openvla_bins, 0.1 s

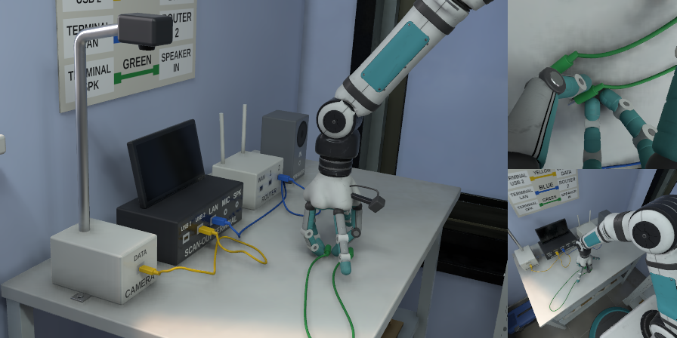R 138 148 1248, -5 95 30, -99 -10 14, 16, tips 0 -15 146, 113 -37 129, 10 13 146, -9 13 146, -111 -36 131. Camera 1376, 5 -95 -30

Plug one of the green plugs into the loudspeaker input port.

128 128 128 128 128 128 15 128 129 128 128 128 128 128 128 128 128 128 128 128 128 128
